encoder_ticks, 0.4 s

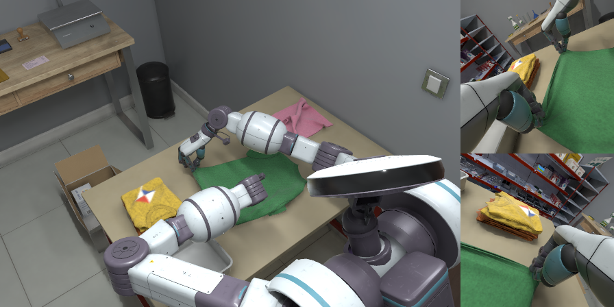R joints 86 21 -48 61 79 -66 -44, 921 -53 59, 5 10 -99, 41 91 11, 0, tips 19 49 153, 31 57 153, 6 63 154. L joints 106 28 -99 117 38 -101 118, 652 8 59, 6 2 -100, -88 -46 -6, 0, tips 19 -47 154, 32 -61 154, 6 -62 155. Torso joints 438. Base. Camera -140 536 1307, 57 -42 -70, -63 -77 -5
3026,2285,1506,2744,2944,1302,1547,0,19,49,153,31,57,153,6,63,154,3249,2367,920,3382,2482,897,3389,0,19,-47,154,32,-61,154,6,-62,155,438,0,0,2048

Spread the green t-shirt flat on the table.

3059,2219,1473,2652,2926,1289,1513,0,25,75,142,28,42,146,7,54,150,3232,2405,929,3366,2499,909,3399,0,25,-77,141,29,-43,146,7,-51,150,438,0,0,2048
